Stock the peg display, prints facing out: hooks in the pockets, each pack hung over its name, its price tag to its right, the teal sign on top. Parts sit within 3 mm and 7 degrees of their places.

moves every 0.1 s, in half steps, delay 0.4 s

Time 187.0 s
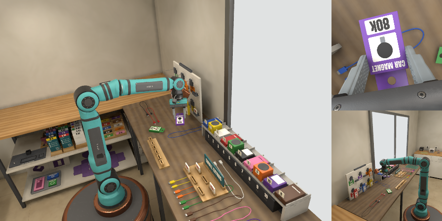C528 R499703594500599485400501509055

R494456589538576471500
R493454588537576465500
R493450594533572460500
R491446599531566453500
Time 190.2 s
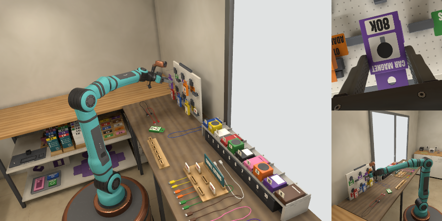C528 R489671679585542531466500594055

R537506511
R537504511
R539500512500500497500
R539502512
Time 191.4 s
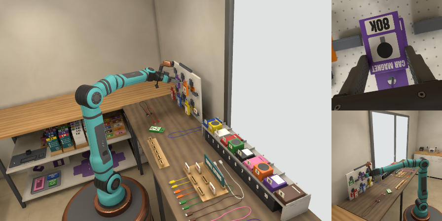C528 R503673684586541531466501594055

hold
hold
R498498496
hold
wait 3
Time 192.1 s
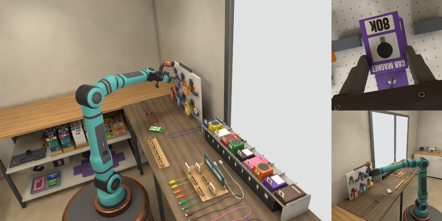C528 R503673684586541531466501594055

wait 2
R489490494
R477486490
R464478485
R458480480
R460492467500500503500
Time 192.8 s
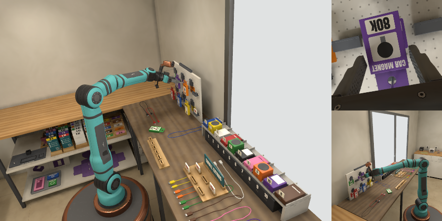C528 R503674684586541531466501594066

R466508453499502507500
R467532431494508518500
R466552413491516531500
R460570398486524550500
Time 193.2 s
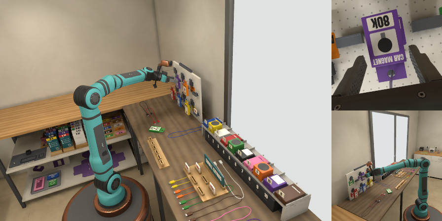C528 R499672682586541531466501594066

R455582392484530563500
R448586391484534576500
R444588393486536580500
R440588395491536584500
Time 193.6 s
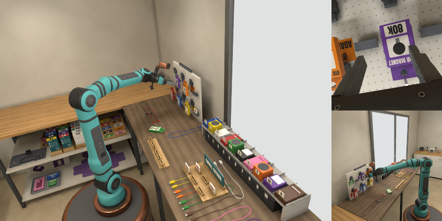C528 R493675673584548527469501595066

R436588400495536585500
R435586401498536584500
R435584404502538585500
R435582407505538585500
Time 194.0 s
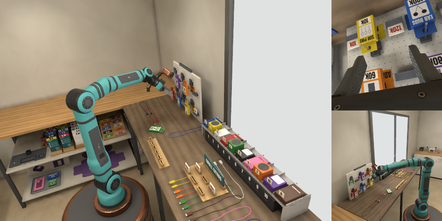C528 R486689656563577509486500599066

R436580410511538584500
R436578413514536579500
R439574412516532573500
R446568416515526559500
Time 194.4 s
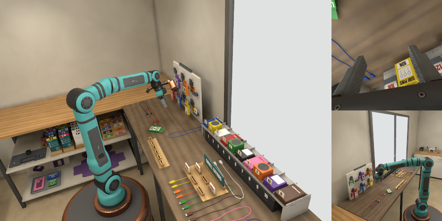C528 R476703641524597500506499600066

R456562420513520545500
R470548434508512526500
R480534451505506514500
R489518471
